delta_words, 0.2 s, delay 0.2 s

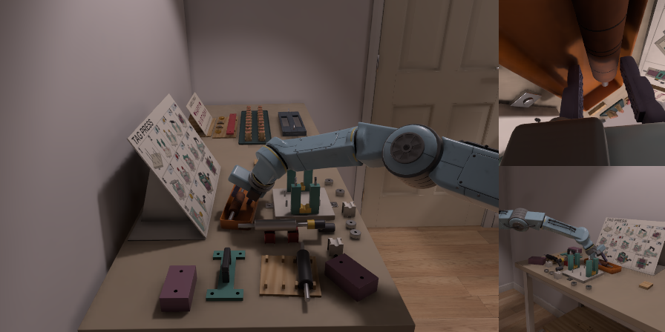R -17 507 906, -37 82 43, -87 -47 15, 36. Base. Camera 529, -1 41 91, 100 3 0

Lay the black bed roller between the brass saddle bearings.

R right 13 up 32 near 7 tipright 1 close 1 B500500500
